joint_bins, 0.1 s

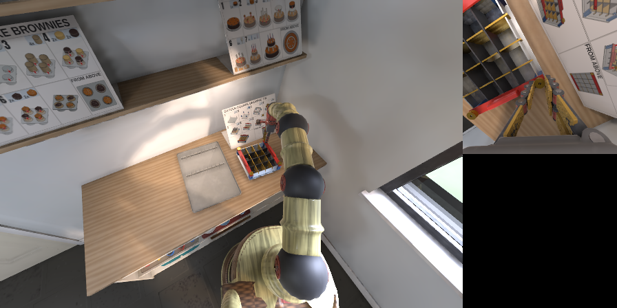R joints 10 64 18 45 0 53 89, 808 -142 906, 0 0 -100, 99 -16 0, 23. Torso joints 386. Base. Camera 54 183 1866, 56 -5 -83, -9 -100 0

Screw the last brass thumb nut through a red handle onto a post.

128 128 128 128 128 128 173 28 128 128 128 128
